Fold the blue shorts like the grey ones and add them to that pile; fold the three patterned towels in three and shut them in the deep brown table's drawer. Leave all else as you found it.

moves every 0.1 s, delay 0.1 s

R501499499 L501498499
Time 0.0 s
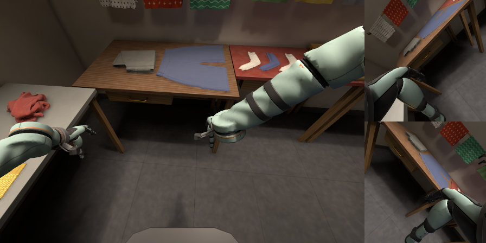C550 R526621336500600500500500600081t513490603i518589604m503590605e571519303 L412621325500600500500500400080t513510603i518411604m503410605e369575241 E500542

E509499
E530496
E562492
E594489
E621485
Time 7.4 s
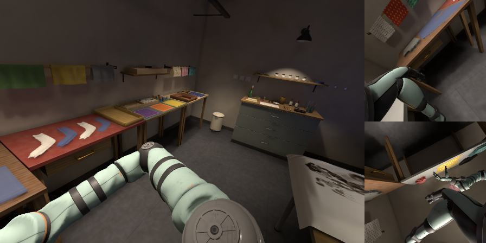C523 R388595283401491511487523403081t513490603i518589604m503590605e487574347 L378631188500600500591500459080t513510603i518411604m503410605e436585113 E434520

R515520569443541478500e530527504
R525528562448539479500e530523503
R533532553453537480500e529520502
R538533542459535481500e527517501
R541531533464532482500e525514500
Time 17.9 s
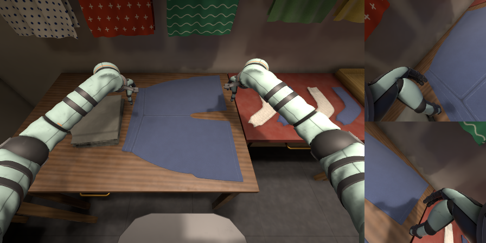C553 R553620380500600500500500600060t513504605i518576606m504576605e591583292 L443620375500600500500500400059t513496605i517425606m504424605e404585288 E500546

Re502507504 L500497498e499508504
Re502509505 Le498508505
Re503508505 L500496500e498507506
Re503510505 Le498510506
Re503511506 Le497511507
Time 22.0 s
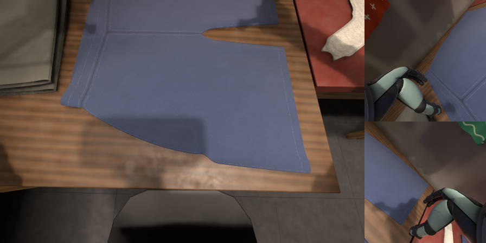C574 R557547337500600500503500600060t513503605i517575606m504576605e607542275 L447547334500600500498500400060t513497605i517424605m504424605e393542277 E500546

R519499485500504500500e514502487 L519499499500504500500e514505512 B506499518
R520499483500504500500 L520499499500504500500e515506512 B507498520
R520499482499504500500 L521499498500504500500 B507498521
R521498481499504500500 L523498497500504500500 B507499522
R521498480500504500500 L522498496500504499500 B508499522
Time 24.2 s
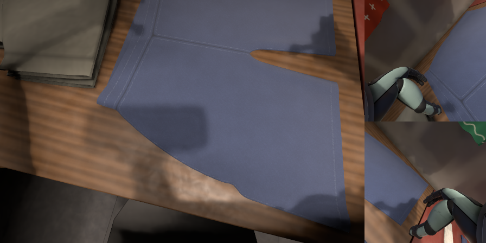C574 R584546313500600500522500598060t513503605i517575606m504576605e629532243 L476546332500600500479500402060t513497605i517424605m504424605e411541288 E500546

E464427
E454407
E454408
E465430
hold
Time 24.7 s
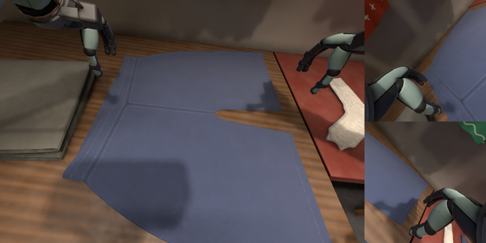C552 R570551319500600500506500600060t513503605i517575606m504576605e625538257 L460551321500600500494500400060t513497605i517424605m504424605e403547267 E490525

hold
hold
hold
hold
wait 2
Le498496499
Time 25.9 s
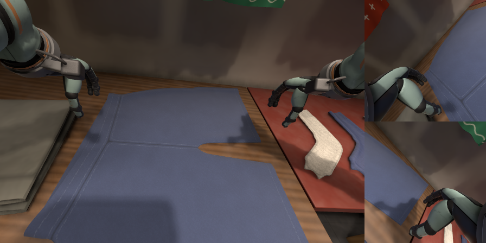C544 R564554321500600500500500600060t513503605i517575606m504576605e623540263 L455554316500600500501500400060t513497605i517424605m504424605e397539256 E486517

Le500495499
hold
hold
R500498500
R498498506 L499499502
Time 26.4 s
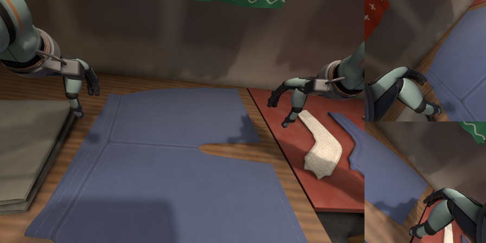C544 R564554322500600500500500600060t513503605i517575606m504576605e623541263 L455554316500600500501500400060t513497605i517424605m504424605e395535254 E486517

R497499515 L499499507
R495500527 L499500513
R494501536e476521531 L499501518
R493503538e473523531 L499503520
R493504537e473520527 L498504519
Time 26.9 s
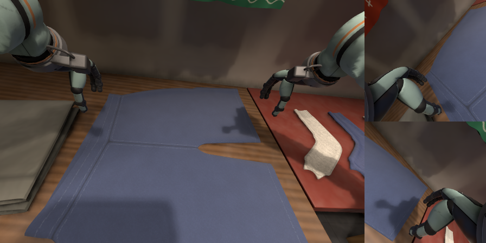C544 R563555333500600499500501600060t513503605i517575606m504576605e617546273 L454555322500600500501500400060t513497605i517424605m504424605e398536257 E486517

R494504536e472518524 L498504519
R494505536 L499505520
R495507535 L499507520501501500500
R495508535 L500508520
R495508534 L500508521
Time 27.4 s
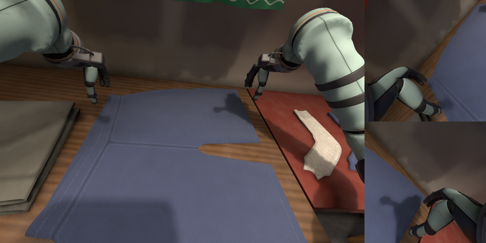C544 R559559355500600499500501600060t513503605i517575606m504576605e602554285 L454559334500600499500499400060t513497605i517424605m504424605e404540261 E486517

R496509533 L499509521
R497513532 L499513521
R497517530 L500516520
R498518526 L500518519
R499517522 L500517517
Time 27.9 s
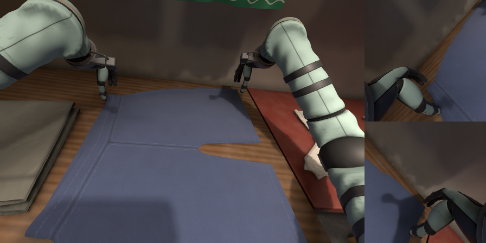C544 R558566373500600499500501600060t513503605i517575606m504576605e589556292 L454566347500600499500499400060t513497605i517424605m504424605e411544265 E486517

R499513516 L500513512
R499509510 L500509507
R500504504 L500504503
R500500500
hold
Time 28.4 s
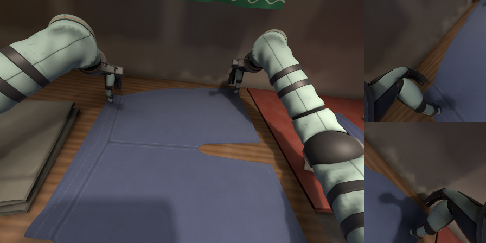C544 R557573382500600499500501600060t513503605i517575606m504576605e583556294 L454573353500600500500500400060t513497605i517424605m504424605e416547267 E486517

L499498498
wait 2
L500497498
R499497497 L499496497
hold
R499498498
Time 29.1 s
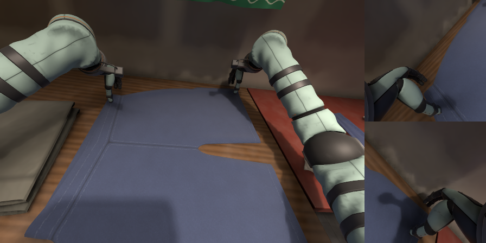C544 R557573382500600500500500600060t513503605i517575606m504576605e583556294 L454573353500600500500500400060t513497605i517424605m504424605e416547267 E486517

hold
hold
R499499498 L500500498
R499501498 L500502498
R500504498 L500504499
R500505498 L500505499
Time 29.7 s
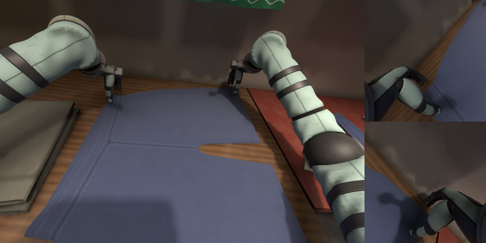C544 R557574382500600500500500600060t513503605i517575606m504576605e583557294 L454574353500600500500500400060t513497605i517424605m504424605e416548267 E486517

R500506499 L500506499
R499506499 L499506499
R499506498 L499506499
R500504498 L500505499
R500502498 L500503498
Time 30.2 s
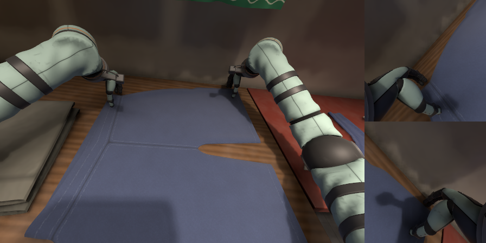C544 R557578382500600500500500600060t513503605i517575606m504576605e583559294 L453578353500600500500500400060t513497605i517424605m504424605e416550267 E486517

R500501498 L500501498
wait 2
Lt500500499
hold
R499500499 L500500499
hold
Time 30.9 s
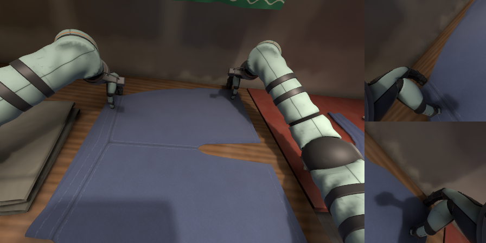C544 R557579382500600500500500600060t513503605i517575606m504576605e584559294 L454579353500600500500500400060t512497604i517424605m504424605e416551267 E486517

R500501498t500499500 L499501499t501500500
hold
hold
L500501499
Lt500500501
hold
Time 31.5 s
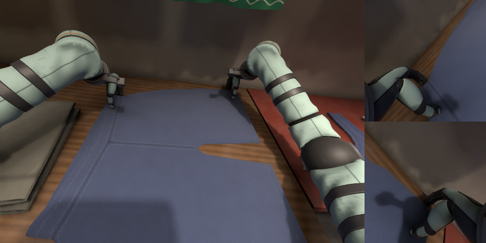C544 R557580382500600499500501600060t513503604i517575606m504576605e583560294 L454580354500600500500500400060t512497604i517424605m504424605e416551268 E486517

Rt500501500i500499500m500498500 Lt500498501i500502500m500502500
Rt500507500i500497500 L499501498t501491500i500504500
R500501497t501520499i500488500m500493500 Lt501480498i500511500m500506499
Rt502534494i500479498m500488498 L500501498t502467494i500519499m500510499
R500501498t503539489i500476495m500485497 L500502498t503460489i500524496m500514498
R500502498t503532489i500479494m500485497 L499502498i500521495m500514498
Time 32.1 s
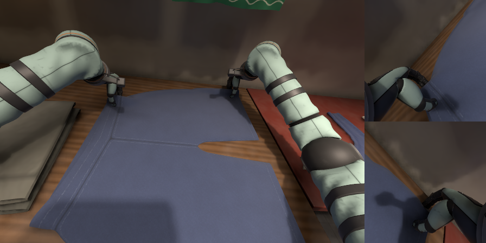C544 R557580382500600499500501600028t514523603i517560605m504567604e584560294 L454580353500600500500500400029t514477603i517438605m504432605e416551268 E486517

R500500497t501516493i500488496m500489498 L499500497t501485494i500512496m500511498
Rt500500501i500498500m500496501 L499498496t500501501i500502499m500504500
R500498496t499488505i500504502m500502502 L499498496t498513505i500496501m500498501
R500498496t498476507i500512503m500508503 Lt498524506i500489502m500492502
R500499496t498480506i500508503m500504502 L499499497t498520505i500493502m500497502
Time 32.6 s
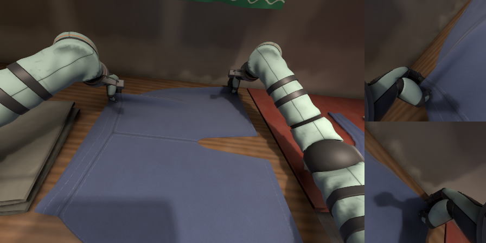C544 R557580381500600500500500600009t514534600i518554603m504557604e585561293 L454580352500600500500500400010t514466600i518445604m504442604e414552266 E486517

Rt498480503i500510501m500505501 L500499496t498520503i500493501m500497501
R500501497i500501500m500499500 L500501497t499513502i500500501m500501500
R499502497t499488501i500499500 L499501498t499511502i500501500m500501500
R500502497t500498501i500496500m500497500 L500501497t500502501m500503500
R500502497t501508499i500497499m500498499 L500502497t500494500i500504499m500502500
